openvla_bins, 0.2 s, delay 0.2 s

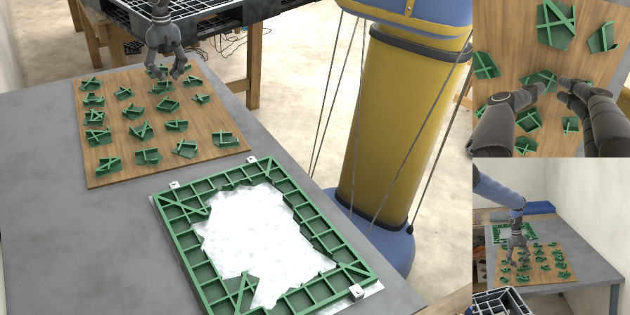R -231 -282 1392, -1 76 65, 87 -31 38, 21, tips 0 -23 176, 15 21 178, -15 21 178. Base. Camera 754, 0 -76 -65

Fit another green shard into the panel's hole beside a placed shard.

128 134 133 128 128 128 37 128 128 128 128 128 128 128 128 128 128 128 128
